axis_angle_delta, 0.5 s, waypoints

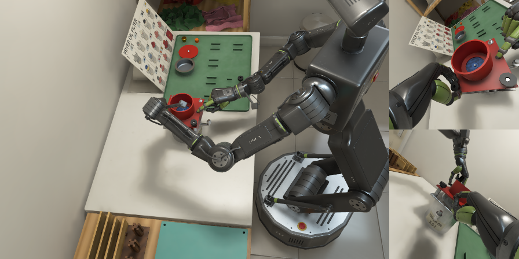R 444 211 875, 38 43 -82, 56 60 58, 0, tips 33 78 94, 29 110 121, 6 40 64, -10 38 58, -22 38 55. L 557 369 925, -1 0 -100, -71 70 1, 23, tips 18 -29 124, 23 -65 124, 6 -68 125, -9 -40 63, -21 -40 57. Base. Camera -161 921 2087, 41 -40 -82, -79 -61 -9

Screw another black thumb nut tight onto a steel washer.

right position: -0.1 -0.1 -0.4; rotation: -0.91 0.39 -0.12 0.8; thumb: 0.1 0.0 0.0; index: -0.2 -0.9 0.3; middle: 0.0 -0.1 0.0; ring: 0.0 0.0 0.1; little: 0.0 0.0 0.0
left position: -0.1 -0.2 0.0; rotation: 0.00 0.00 1.00 58.6; gripper: 2.4; thumb: -0.3 -0.1 0.1; index: 0.0 -0.4 0.1; middle: 0.0 -0.3 0.0; ring: -0.1 0.0 0.3; little: 0.0 0.1 0.3
base: 0.0 0.0 0.0
